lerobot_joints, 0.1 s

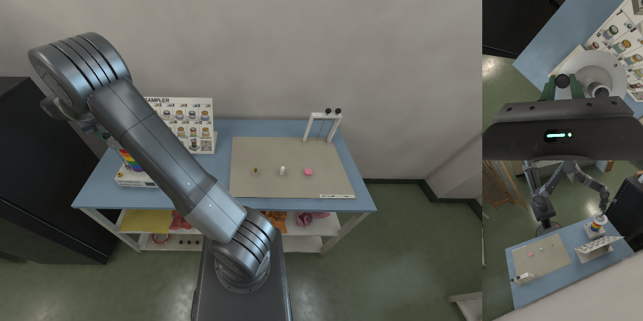R joints -59 51 60 -4 50 12, 488 560 1043, 22 26 -94, 76 -65 0, 27. Torso joints 533. Base. Head 1 49. Camera -91 5 1571, 65 1 -76, 2 -100 0
{"j1.pos": -58.8, "j2.pos": 50.9, "j3.pos": 59.7, "j4.pos": -4.0, "j5.pos": 49.6, "j6.pos": 11.5, "grip.pos": 24, "t1.pos": 533.0, "forward.pos": 0.0, "left.pos": 0.0, "turn_left.pos": 0.0, "pan.pos": 1.0, "tilt.pos": 49.2}

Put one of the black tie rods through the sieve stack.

{"j1.pos": -58.9, "j2.pos": 50.9, "j3.pos": 59.8, "j4.pos": -4.5, "j5.pos": 49.5, "j6.pos": 11.8, "grip.pos": 35, "t1.pos": 533.0, "forward.pos": 0.0, "left.pos": 0.1, "turn_left.pos": 0.0, "pan.pos": 0.9, "tilt.pos": 49.2}
